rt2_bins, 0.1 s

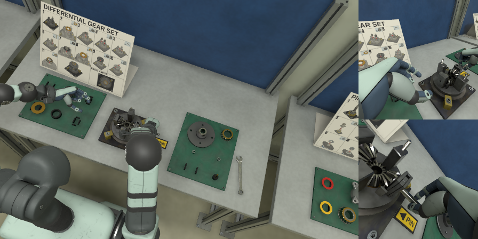R 484 -91 947, 0 2 -100, 100 -1 0, 0, tips 13 30 104, 14 47 105, 6 38 53, -8 36 47. L 456 164 1044, -13 -73 -67, -98 18 0, 22, tips 12 -15 104, 13 -63 105, 5 -37 62, -8 -34 56. Base. Camera 33 -221 2039, 45 2 -89, 31 -94 13

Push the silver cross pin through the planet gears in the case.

0 128 132 128 128 128 128 255 128 128 128 128 128 128 128 128 128 128 128 128 128 128 128 128 128 128 184 128 128 128 128 128 128 128 128 128 128 128 128 128 128 128
